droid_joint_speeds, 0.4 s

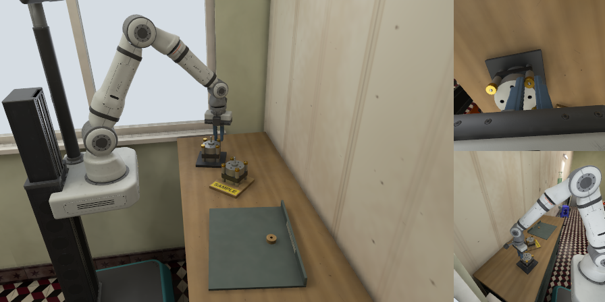R joints -11 23 113 0 44 126, 529 91 98, 1 1 -100, 91 -42 0, 15. Torso joints 538. Camera 237 -1171 735, 22 85 -48, 97 -25 -1

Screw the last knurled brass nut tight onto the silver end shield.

[0.00, 0.00, 0.00, 0.00, 0.00, -0.13, 1.00, 0.000]
